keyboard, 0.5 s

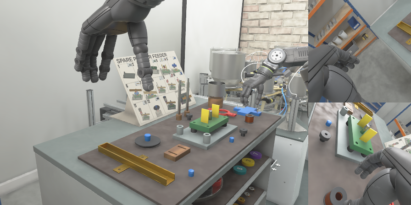R 394 302 1004, -7 100 -3, -94 -7 -33, 45, tips 12 10 105, 20 68 106, 6 69 106, -8 34 55, -18 33 50. L -45 72 355, 0 100 0, 75 0 -67, 81, tips 13 10 103, 18 -89 104, 3 -90 105, -11 -90 102, -24 -88 86. Base. Camera 397, 0 29 96, 100 0 0

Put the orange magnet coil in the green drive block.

R> f7 w1 x1
